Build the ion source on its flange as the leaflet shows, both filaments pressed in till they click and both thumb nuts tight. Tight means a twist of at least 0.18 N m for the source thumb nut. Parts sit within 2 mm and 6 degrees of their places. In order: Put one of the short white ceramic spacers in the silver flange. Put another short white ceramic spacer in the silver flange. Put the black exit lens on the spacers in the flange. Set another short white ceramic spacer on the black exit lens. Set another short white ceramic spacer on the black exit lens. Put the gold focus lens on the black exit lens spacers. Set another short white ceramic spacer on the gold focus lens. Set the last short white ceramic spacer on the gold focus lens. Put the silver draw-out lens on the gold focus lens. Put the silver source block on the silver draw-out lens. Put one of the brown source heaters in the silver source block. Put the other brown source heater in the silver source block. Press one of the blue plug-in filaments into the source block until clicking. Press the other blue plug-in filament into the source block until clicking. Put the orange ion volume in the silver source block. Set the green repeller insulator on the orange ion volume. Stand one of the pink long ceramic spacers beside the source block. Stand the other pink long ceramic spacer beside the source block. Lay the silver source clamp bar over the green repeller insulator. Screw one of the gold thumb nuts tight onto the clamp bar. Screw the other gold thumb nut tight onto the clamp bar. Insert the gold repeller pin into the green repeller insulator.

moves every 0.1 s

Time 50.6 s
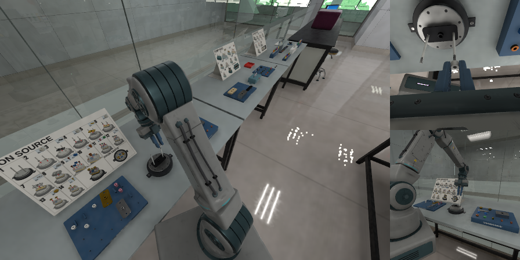C545 R459636358529593476562501579013e486535312

hold
hold
R500500499
R500501500
R500502500
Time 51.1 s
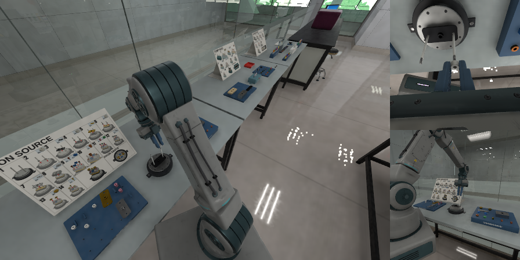C545 R459637358529593477562501579013e486535312

R500504500
R500506500
R500506500499500501500
R500505500496500503500
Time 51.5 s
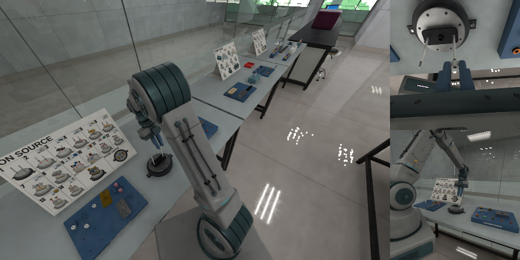C545 R458639358528593475562502579013e485536313

R501505501496500504500
R501505501497500503500
R501505501498500501500
R500505501
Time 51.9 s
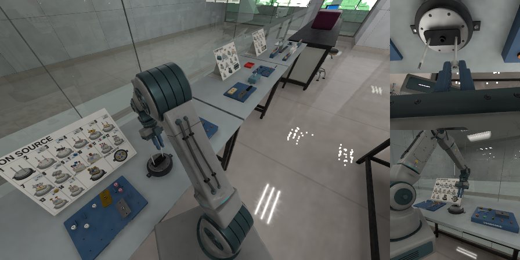C545 R459641359525592471562508578013e485537316

R500504501500500500500
hold
hold
R501505500
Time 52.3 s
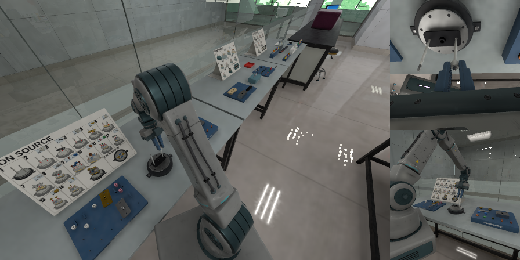C545 R458642359525592471562508578013e485537317

R500512500501500499500
R500523500503500498500
R500530500504500497500
R500531500504500497500
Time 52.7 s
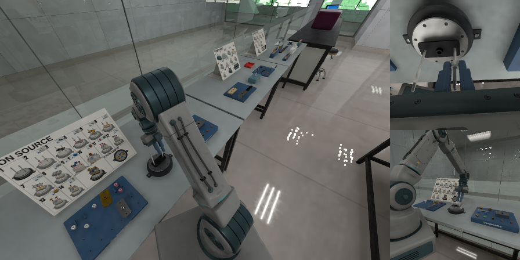C545 R458652358528593474562503579013e482540318

R500528500503500498500
R500520500502500499500
R500511499
R500504500
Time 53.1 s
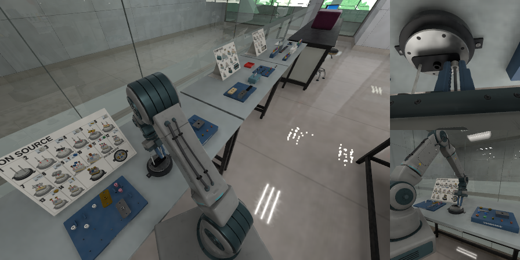C545 R458659358529593477562500578012e478544320

hold
hold
hold
R500500500500500500515
R500500500500499500507
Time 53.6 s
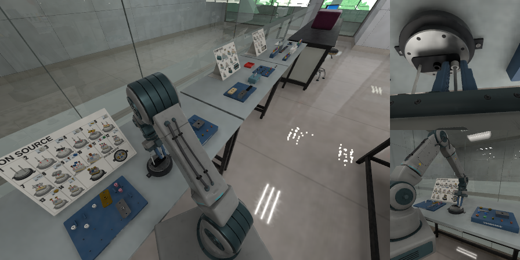C545 R458659359529593477562500579027e478544320

hold
R500500499500500500500
R500496500
R500490500
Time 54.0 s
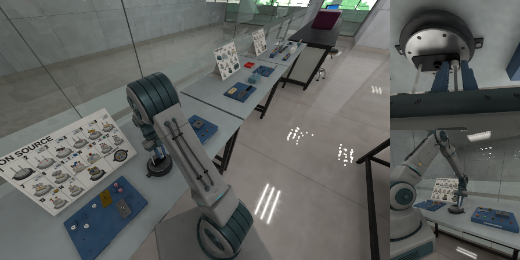C545 R458659358529593477562500579019e478544320

R500479500
R500465500
R500454499e512482481
R498448497
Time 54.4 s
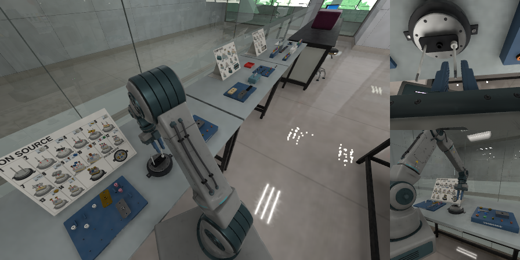C545 R458643358529593477562500579019e482538315

R489455488
R477471474
R466487463
R461497459
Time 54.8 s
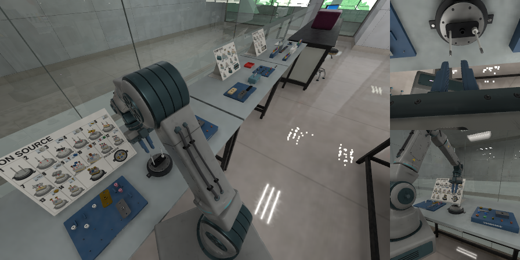C545 R448632347529593477561500579019e484533307

R461503459500500500507
R462506459
R461509459
R461512460
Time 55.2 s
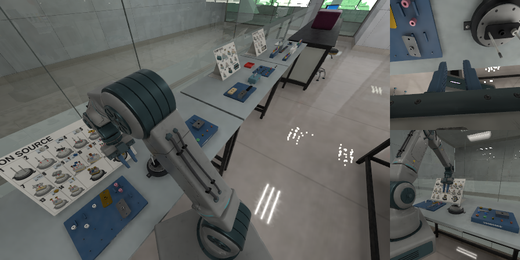C545 R431635329530593477561500579026e478535301

R462514460
R461514461
R462515461
R461515461
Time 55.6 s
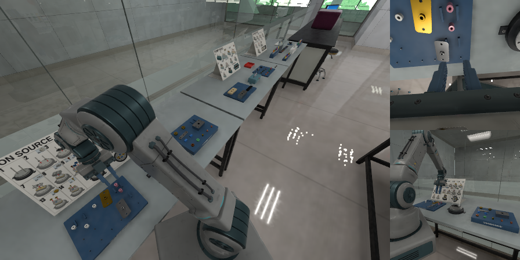C545 R415641312530593477561499579026e469540298

R462514461
R462514461
R462514461
R461514461
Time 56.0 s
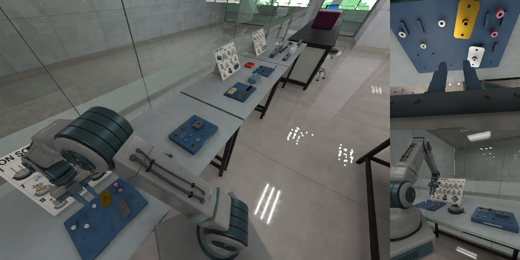C545 R399647296530593477561499579026e458548293

R466517463e475524484
R474523467e478522485
R485523475e485517490
R496519486e492509495
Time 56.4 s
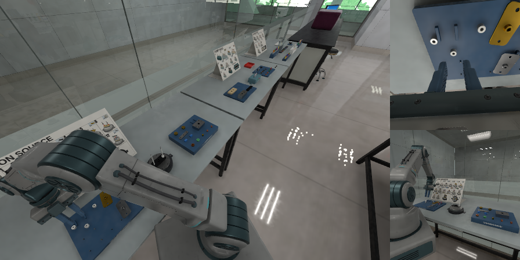C545 R390656283530593478561499579026e449557287

R502513495e497503498
Re499500500
hold
hold
hold
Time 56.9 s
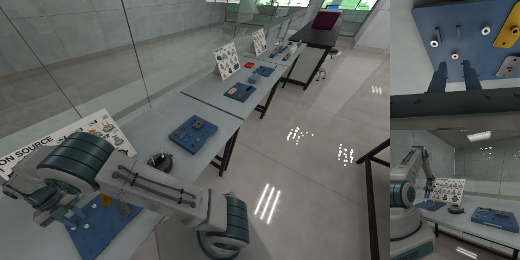C545 R390659283530593477561500579026e448558287

hold
R502505499499500500496
R504511498
R506518496
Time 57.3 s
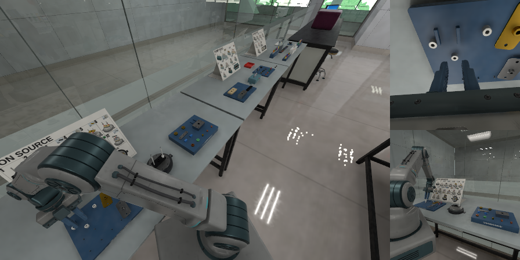C545 R392662282530593477561500579022e447559287

R507522494
R506519495
R504513497
R502506499
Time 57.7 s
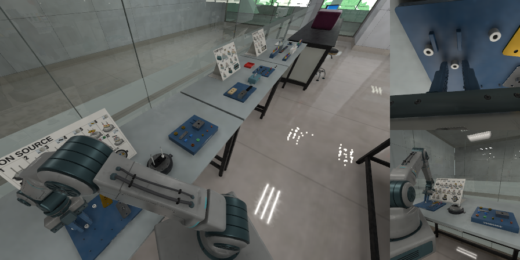C545 R394669280530593477561500579022e446561287

R501502499
hold
R500500500500500500486
hold
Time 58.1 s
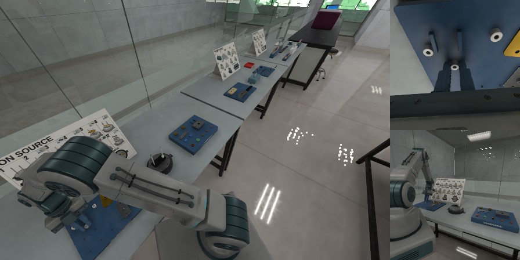C545 R394669280530593477561500579013e446561287

hold
hold
R500499500500500500495
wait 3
R500493500
R501484501
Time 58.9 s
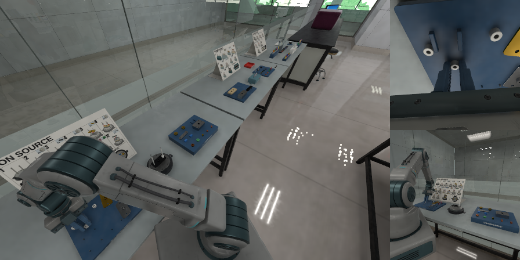C545 R394668280530593477561500579013e446561287

R505471506
R511464513
R521466525
R531475536
